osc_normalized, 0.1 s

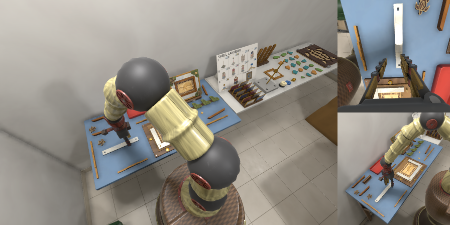R 490 173 81, 0 -1 -100, 100 -9 0, 44. Base. Camera 39 156 899, 50 -30 -81, -52 -86 0

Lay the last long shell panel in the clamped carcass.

[0.044, 0.091, -0.028, 0.000, 0.000, 0.000, 0.33, 0.000, 0.000, 0.000]
